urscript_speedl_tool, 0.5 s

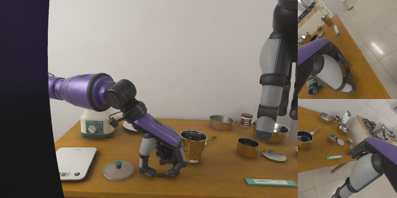R 289 125 383, 0 100 0, 72 0 70, 168, tips 26 -19 216, 37 182 218, 7 183 219, -22 184 213, -49 181 180. L 57 433 593, 0 100 0, -100 0 0, 14, tips 29 -53 196, 30 -111 198, 11 -76 129, -17 -70 115, -37 -68 104. Camera 439, 1 23 97, 100 -3 0

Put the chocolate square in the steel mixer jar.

speedl(in_tool([-0.002, 0.001, 0.002, 0.00, 0.00, 0.00]), a=5) # right
rq_move(0) # right
set_thumb([0.000, 0.000, 0.000]) # right
set_index([0.000, 0.000, 0.000]) # right
set_middle([0.000, 0.000, 0.000]) # right
set_ring([0.000, 0.000, 0.000]) # right
set_little([0.000, 0.000, 0.000]) # right
speedl(in_tool([-0.001, -0.001, 0.004, 0.00, 0.00, 0.00]), a=5) # left
rq_move(234) # left
set_thumb([0.000, 0.000, 0.000]) # left
set_index([-0.001, -0.002, 0.001]) # left
set_middle([0.000, 0.000, 0.000]) # left
set_ring([0.000, 0.000, 0.000]) # left
set_little([0.000, 0.000, 0.000]) # left
